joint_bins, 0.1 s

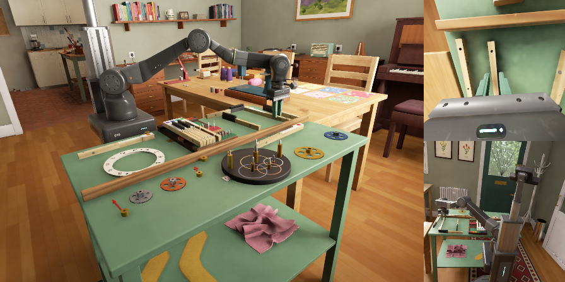R joints -54 75 24 0 80 53, 554 565 28, 0 0 -100, 2 -100 0, 21. Torso joints 421. Base. Camera 1339 -357 410, -75 52 -39, 59 81 -4

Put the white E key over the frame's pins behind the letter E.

128 128 128 128 128 128 48 128 128 128 128
